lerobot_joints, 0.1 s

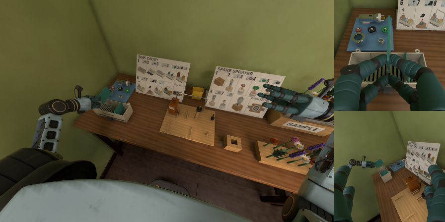R joints 17 28 22 102 -71 91 -118, 478 -248 421, 31 95 -7, 86 -31 -41, 112, tips 19 -66 131, 19 66 131, -19 66 131, -19 -66 131. L joints -23 32 41 108 63 -59 62, 448 523 204, 79 -3 -62, -3 -100 1, 0, tips 19 5 131, 19 -9 131, -19 -7 130, -19 4 130. Torso joints 865. Base. Camera 123 19 696, 58 15 -80, 25 -97 0
{"right_j1.pos": 16.6, "right_j2.pos": 28.0, "right_j3.pos": 22.1, "right_j4.pos": 102.3, "right_j5.pos": -71.4, "right_j6.pos": 90.9, "right_j7.pos": -118.4, "right_grip.pos": 100, "right_thumb_x.pos": 18.6, "right_thumb_y.pos": -65.9, "right_thumb_z.pos": 131.2, "right_index_x.pos": 18.6, "right_index_y.pos": 65.7, "right_index_z.pos": 131.2, "right_middle_x.pos": -18.6, "right_middle_y.pos": 65.7, "right_middle_z.pos": 131.2, "right_ring_x.pos": -18.6, "right_ring_y.pos": -65.7, "right_ring_z.pos": 131.2, "left_j1.pos": -22.6, "left_j2.pos": 32.2, "left_j3.pos": 41.2, "left_j4.pos": 107.6, "left_j5.pos": 63.1, "left_j6.pos": -58.6, "left_j7.pos": 62.1, "left_grip.pos": 0, "left_thumb_x.pos": 18.8, "left_thumb_y.pos": 5.4, "left_thumb_z.pos": 130.7, "left_index_x.pos": 18.6, "left_index_y.pos": -9.0, "left_index_z.pos": 131.1, "left_middle_x.pos": -18.6, "left_middle_y.pos": -6.7, "left_middle_z.pos": 130.2, "left_ring_x.pos": -18.6, "left_ring_y.pos": 4.0, "left_ring_z.pos": 130.3, "t1.pos": 864.7, "forward.pos": 0.0, "left.pos": 0.0, "turn_left.pos": 0.0}

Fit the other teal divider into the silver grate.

{"right_j1.pos": 16.6, "right_j2.pos": 28.0, "right_j3.pos": 22.1, "right_j4.pos": 102.3, "right_j5.pos": -71.5, "right_j6.pos": 90.9, "right_j7.pos": -118.4, "right_grip.pos": 100, "right_thumb_x.pos": 18.6, "right_thumb_y.pos": -65.8, "right_thumb_z.pos": 131.2, "right_index_x.pos": 18.6, "right_index_y.pos": 65.7, "right_index_z.pos": 131.2, "right_middle_x.pos": -18.6, "right_middle_y.pos": 65.7, "right_middle_z.pos": 131.2, "right_ring_x.pos": -18.6, "right_ring_y.pos": -65.7, "right_ring_z.pos": 131.2, "left_j1.pos": -19.7, "left_j2.pos": 33.8, "left_j3.pos": 41.5, "left_j4.pos": 94.0, "left_j5.pos": 70.2, "left_j6.pos": -55.4, "left_j7.pos": 49.2, "left_grip.pos": 0, "left_thumb_x.pos": 18.9, "left_thumb_y.pos": -7.4, "left_thumb_z.pos": 124.3, "left_index_x.pos": 18.6, "left_index_y.pos": 11.1, "left_index_z.pos": 120.4, "left_middle_x.pos": -18.6, "left_middle_y.pos": 10.3, "left_middle_z.pos": 121.1, "left_ring_x.pos": -18.6, "left_ring_y.pos": -13.5, "left_ring_z.pos": 120.5, "t1.pos": 864.7, "forward.pos": 0.1, "left.pos": 0.0, "turn_left.pos": 0.0}
